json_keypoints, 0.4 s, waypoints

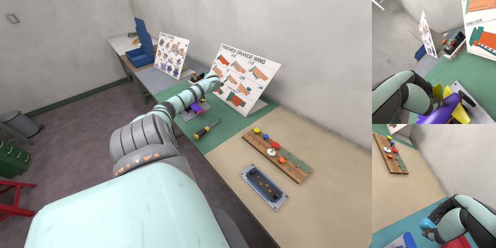R 472 -188 961, 0 1 -100, 87 50 0, 13, tips 12 26 104, 17 51 105, 3 52 105. L 393 696 878, -3 21 -98, 17 -96 -21, 0, tips 13 -35 103, 18 -44 106, 4 -45 105. Base. Head 66 46. Camera 77 68 1386, 21 64 -74, 91 -41 -10
{"right": {"points": [471.9, -189.2, 1080.9, 457.8, -196.6, 960.8, 486.3, -180.4, 960.9], "thumb": [12.5, 25.7, 104.2], "index": [17.0, 50.6, 105.0], "middle": [3.5, 51.7, 104.6]}, "left": {"points": [396.7, 670.9, 995.1, 395.1, 686.2, 875.6, 391.7, 705.5, 879.8], "thumb": [13.1, -35.3, 103.0], "index": [17.8, -43.8, 105.9], "middle": [4.4, -44.7, 105.0]}, "base": [0.0, 0.0, 0.000], "head": [1.149, 0.796]}

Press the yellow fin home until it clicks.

{"right": {"points": [474.5, -184.8, 1080.9, 465.0, -189.9, 960.9, 482.4, -179.8, 960.8], "thumb": [14.5, 40.7, 99.2], "index": [17.0, 38.8, 100.3], "middle": [3.6, 47.8, 102.8]}, "left": {"points": [397.1, 671.4, 993.2, 395.1, 686.2, 873.7, 391.7, 705.5, 877.8], "thumb": [19.7, -73.0, 76.3], "index": [14.6, -13.1, 86.3], "middle": [4.1, -28.2, 95.6]}, "base": [0.0, -0.3, 0.000], "head": [1.135, 0.793]}
